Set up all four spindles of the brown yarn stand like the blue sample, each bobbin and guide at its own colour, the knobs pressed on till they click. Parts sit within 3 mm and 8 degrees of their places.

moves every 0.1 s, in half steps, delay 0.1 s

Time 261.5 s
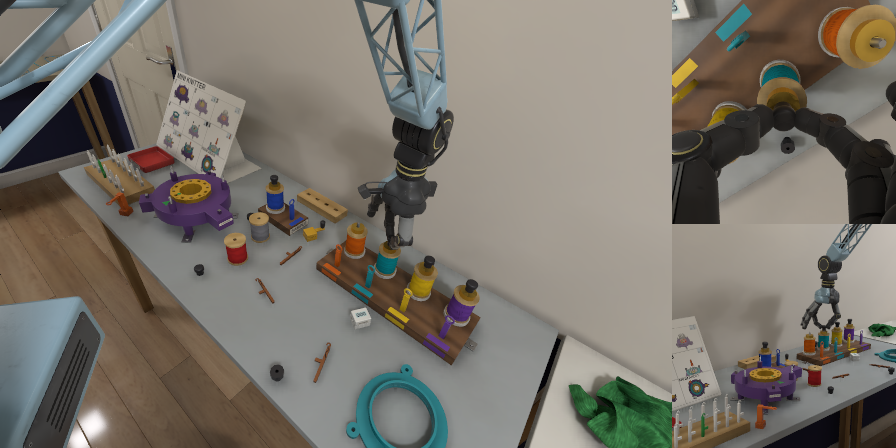C538 R543623397499600505484495599015t500480674i530595676m500518677r470595676e491470333

R498518501
R498510501m500450468r500499501
R498502501
R498498501500500500500
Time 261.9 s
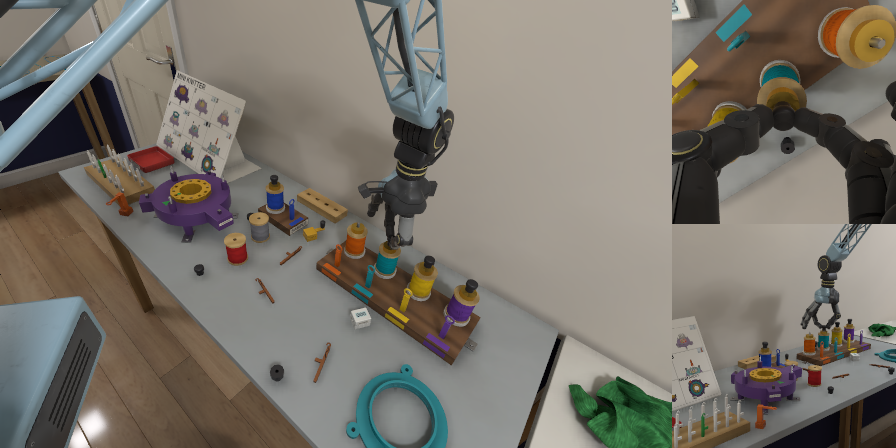C538 R543623397499600504484496599015t500479674i530595676m500517677r470595676e491469333

R498498501
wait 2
Rt500518493m500472487
R498500501t500501500m500499500
Rt500499500m500501500
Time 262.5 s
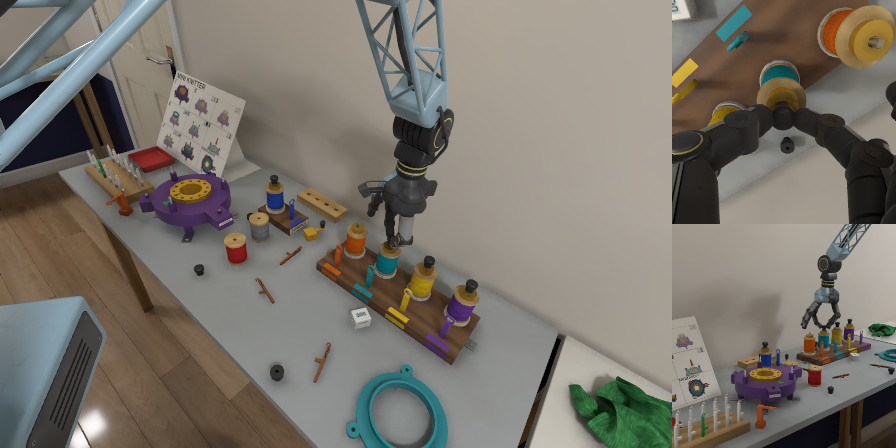C538 R543622397499600504484495599016t500478675i530595676m500518677r470595677e491469333

R498502501
Rt500500499
Rt500500499m500501500
R500502500t500497499m500503500
R500500500m500504500
R497490499m500503500
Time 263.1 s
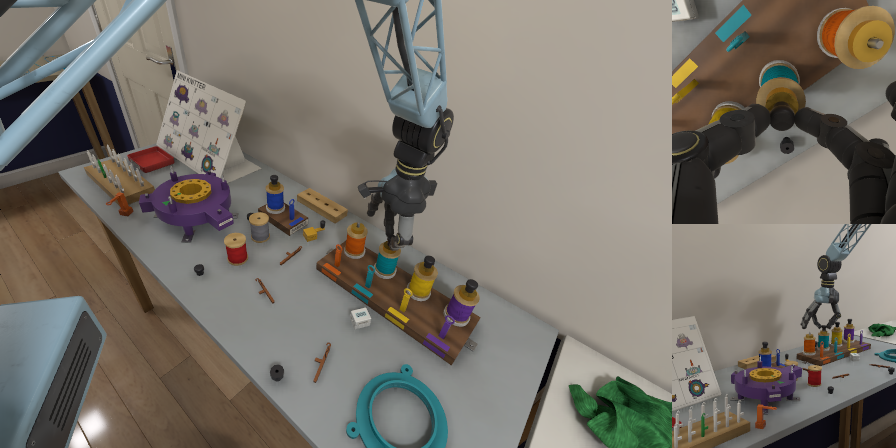C538 R543622397499600504484496599022t500475675i530595676m500520677r470595677e491469333

R490478499500498500500t500499500m500501500
R463472497500490500500t500499501i500514492m500502500r500515492
R434476497500482500500i500517491m500503500r500519489
R405490496500476500500i500517490r500519489
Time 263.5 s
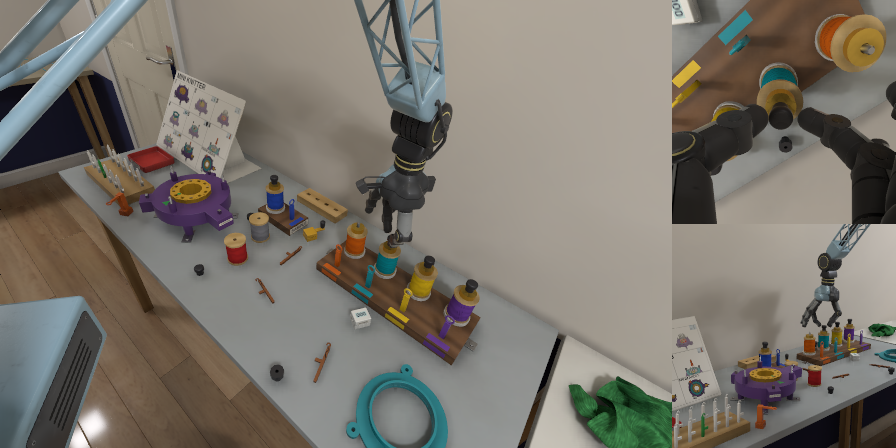C538 R540619397499600504481495598026t500473674i530597675m500523677r470597676e488466332

R388504495500472500500t500499501i500515490m500502501r500516489
R380514493501470502500i500513490r500512491
R377514497501468502500i500511492r500508493
R379514496498468501500
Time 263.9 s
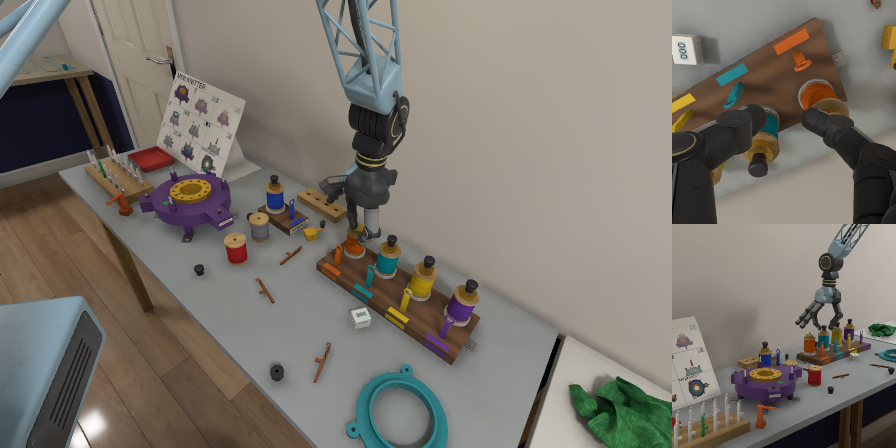C538 R519619396498600505463495593031t500472675i530618662m500526678r470620661e481459331

R379512496498468501500r500503497
R376514495501470502500r500504496
R378512494501470502500i500502498
R380514493499470503500
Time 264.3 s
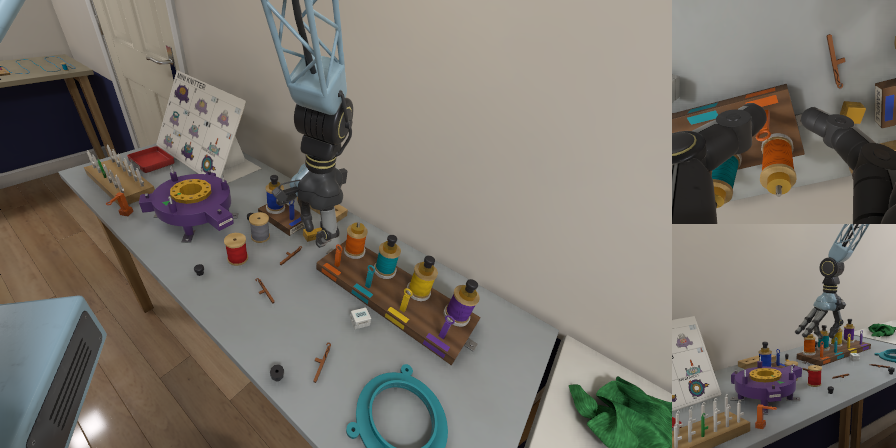C538 R494622396497600505444495582031t500472676i530623659m500526678r470621660e472455333

R379514496499468503500r500505496
R379512496501468502500
R379512496500468500500r500503497
R379512496500470500500
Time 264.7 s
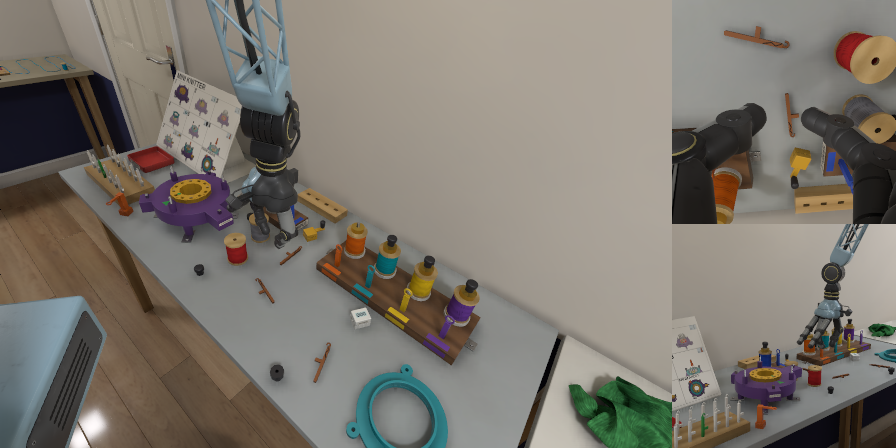C538 R469624395495600504427494568031t500472676i530623659m500526678r470624658e463452337

R379514496499470503500
R381514495499470503500
R384516495499470503500
R397524499501474502500
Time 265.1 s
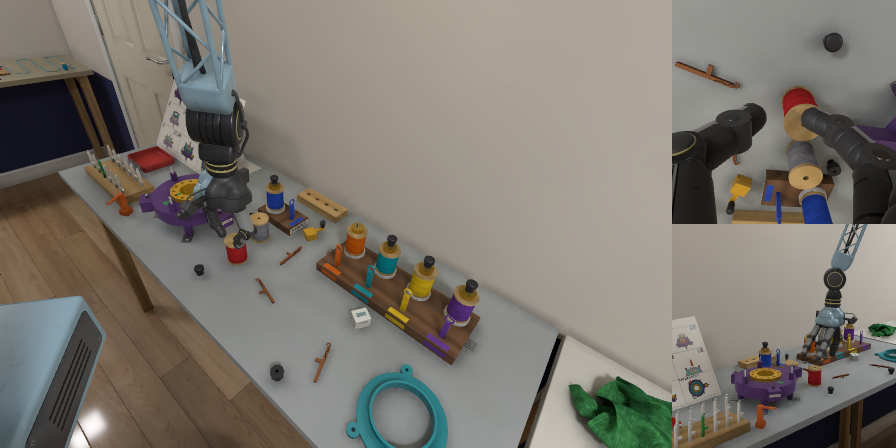C538 R445627393494600503414494551031t500472676i530623659m500526678r470625657e452452344

R418534497501478502500
R448544497500486500500
R471544499500492500500
R487536501
